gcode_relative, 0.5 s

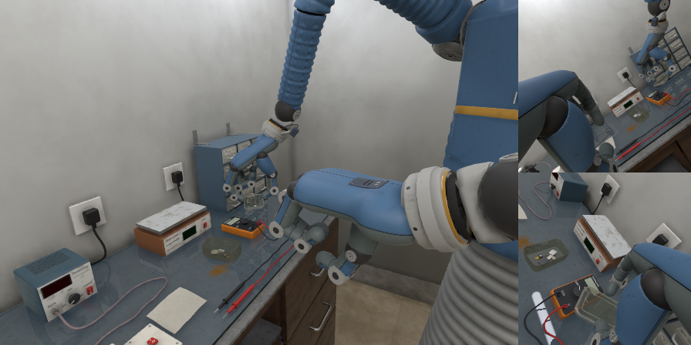R 643 -412 90, -6 2 -100, 98 -20 -6, 32, tips 29 35 180, 30 115 181, 10 71 111, -18 66 98. L 641 62 183, 28 -42 -86, -49 71 -50, 22, tips 29 -42 177, 31 -109 179, 11 -70 119, -18 -65 106. Camera 797 471 458, -19 -94 -30, -98 21 -5

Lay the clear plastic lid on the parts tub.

T1 G91 G1 X41.8 Y46.6 Z0.2 A0.6 B0.0 C20.6 S16.2
T2 G91 G1 X0.0 Y0.1 Z0.0 A0.0 B0.0 C0.0 S21.8
